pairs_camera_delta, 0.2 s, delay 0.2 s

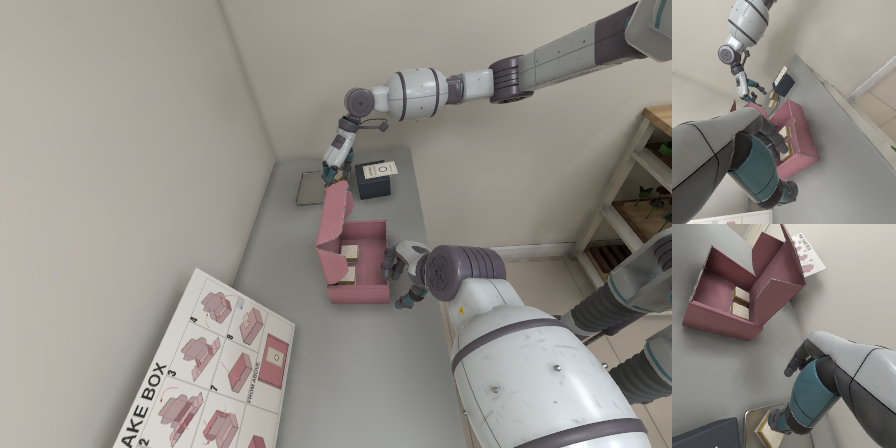R 5 -146 1054, -2 59 81, -63 62 -47, 40, tips 21 16 153, 21 100 154, 9 54 93. L 134 138 691, -26 67 69, 11 73 -67, 50, tips 22 -23 153, 30 -93 154, 6 -93 154. Base. Camera 1549, -17 -70 -69

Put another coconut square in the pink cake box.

R: position x=-23 y=-15 z=+62 rotation rx=+3.8 ry=+11.3 rz=+11.8 grip=+1 thumb thumb_x=+0 thumb_y=-1 thumb_z=+0 index index_x=+0 index_y=+0 index_z=+0 middle middle_x=+0 middle_y=+0 middle_z=+0 | L: position x=+0 y=+0 z=+0 grip=+1 thumb thumb_x=+0 thumb_y=+0 thumb_z=+0 index index_x=+0 index_y=+0 index_z=+0 middle middle_x=+0 middle_y=+0 middle_z=+0 | base forward=+0 left=+0 turn_left=+0.0
